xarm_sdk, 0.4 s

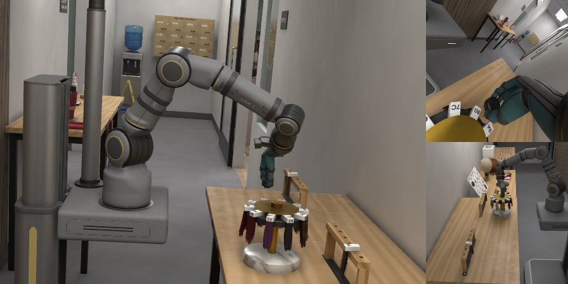R 439 -23 201, 1 0 -100, -10 100 0, 24, tips 13 20 104, 18 56 105, 3 56 105. Base. Camera 146 -1509 594, 9 98 -19, 99 -8 8
arm.set_servo_cartesian([439.4, -22.9, 200.8, -179.9, 0.5, -174.4])
arm.set_gripper_position(253)
arm.move_thumb(13.0, 19.7, 104.4)
arm.move_index(18.3, 56.3, 104.9)
arm.move_middle(3.3, 56.3, 105.1)
base.move(0.0, 0.0, 0.0)

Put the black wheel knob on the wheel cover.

arm.set_servo_cartesian([445.2, -96.9, 212.5, -179.8, 0.1, -134.7])
arm.set_gripper_position(97)
arm.move_thumb(14.1, 35.4, 100.3)
arm.move_index(17.6, 46.8, 102.1)
arm.move_middle(3.6, 50.6, 103.4)
base.move(0.0, 0.2, 0.0)
